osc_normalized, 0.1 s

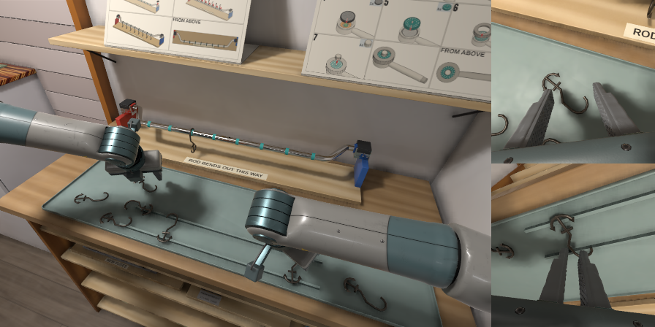R 567 -237 53, 40 -22 -89, 49 87 0, 16. L 695 237 49, 49 24 -84, 44 -90 0, 60. Base. Camera 196 -205 599, 75 20 -63, 28 -96 3

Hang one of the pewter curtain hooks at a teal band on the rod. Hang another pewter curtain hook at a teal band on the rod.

[-0.001, -0.002, -0.001, 0.002, -0.003, -0.008, 0.75, 0.000, 0.000, 0.000, 0.000, 0.000, 0.000, 0.06, 0.000, 0.000, 0.000]
